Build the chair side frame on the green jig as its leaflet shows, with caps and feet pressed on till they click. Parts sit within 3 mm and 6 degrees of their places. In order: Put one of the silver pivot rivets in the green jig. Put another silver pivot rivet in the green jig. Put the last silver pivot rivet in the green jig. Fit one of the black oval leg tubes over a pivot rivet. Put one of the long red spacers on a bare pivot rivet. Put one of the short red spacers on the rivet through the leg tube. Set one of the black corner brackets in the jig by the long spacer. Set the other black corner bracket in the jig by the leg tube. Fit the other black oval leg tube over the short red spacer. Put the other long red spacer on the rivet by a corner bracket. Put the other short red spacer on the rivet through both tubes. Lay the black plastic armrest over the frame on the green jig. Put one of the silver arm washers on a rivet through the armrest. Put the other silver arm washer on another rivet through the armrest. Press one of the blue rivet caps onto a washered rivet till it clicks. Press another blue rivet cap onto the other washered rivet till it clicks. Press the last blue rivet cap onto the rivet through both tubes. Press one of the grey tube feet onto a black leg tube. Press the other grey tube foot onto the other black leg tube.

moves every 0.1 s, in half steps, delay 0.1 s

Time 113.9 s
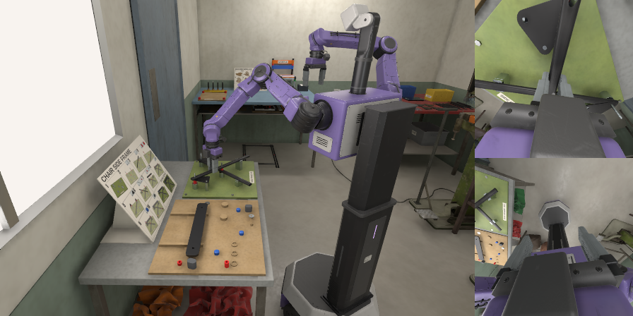C525 R597564614500600500589500546094e681520618 L471662561500600500430500571021e530548572

hold
L500500500
hold
hold
hold
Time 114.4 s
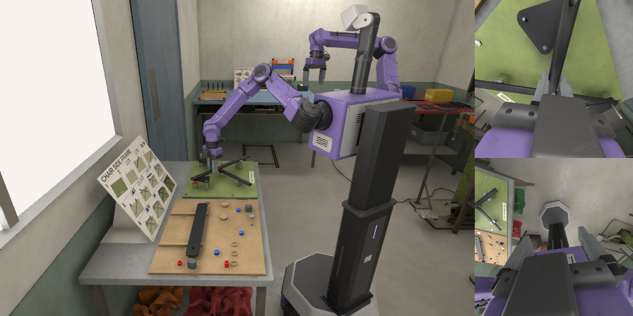C525 R597564615500600500589500546094e681520618 L471662562500600500430500571021e530548572

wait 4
L500500500500500500510
hold
hold
hold
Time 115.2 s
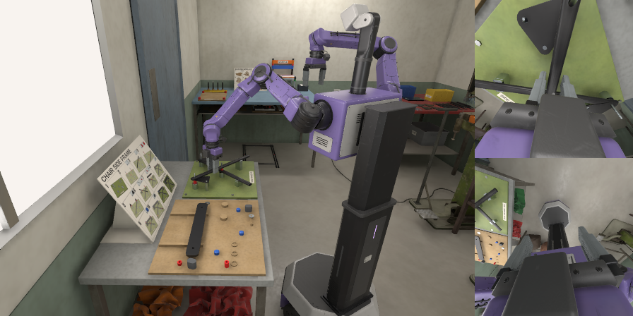C525 R597564614500600500589500546094e681520618 L471662562500600500430500571031e530548572

L500496500
L502484500
L503472491
L507462463500506500500
L511462428500510500497
